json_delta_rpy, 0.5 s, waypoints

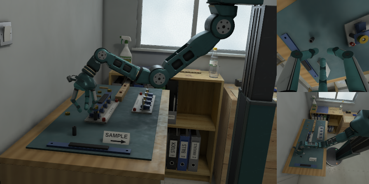R 632 146 971, 1 1 -100, -80 -60 -1, 29, tips 0 -23 152, 19 11 152, -20 11 152. Base. Camera 277 1351 1409, 10 -96 -27, -99 -12 5

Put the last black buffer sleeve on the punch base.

{"arm": {"position": {"x": 38.2, "y": 39.9, "z": -44.9}, "rotation": {"roll": 0.6, "pitch": -1.1, "yaw": -2.1}, "thumb": {"thumb_x": 0.0, "thumb_y": 0.8, "thumb_z": 0.0}, "index": {"index_x": -0.6, "index_y": -0.2, "index_z": 0.0}, "middle": {"middle_x": -0.3, "middle_y": -0.4, "middle_z": 0.0}}}
